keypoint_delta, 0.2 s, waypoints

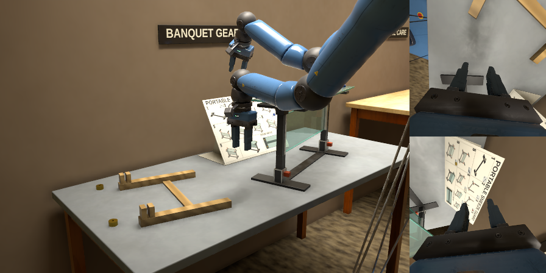R 134 125 1584, -12 85 51, -87 -33 36, 42. L 121 354 1227, 0 100 0, -71 0 71, 42. Base. Camera 532, -1 25 97, 100 2 0

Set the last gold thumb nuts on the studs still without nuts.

R498500500501501500501501500 L499501500500499500500499500 B521509518
